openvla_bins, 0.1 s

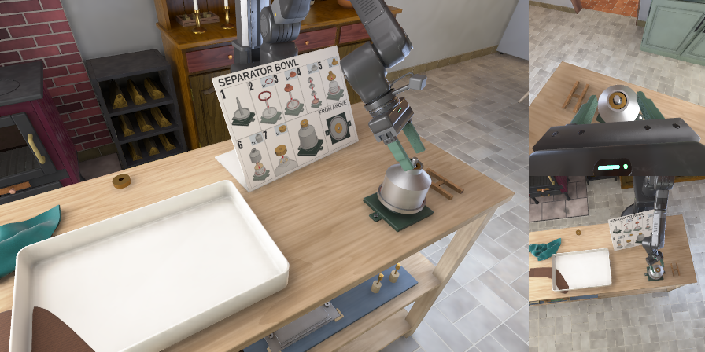R 327 -44 696, 55 82 15, -60 52 -61, 72. Base. Camera 574, 0 -77 -64

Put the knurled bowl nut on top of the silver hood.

120 122 127 129 127 130 167 128 128 128
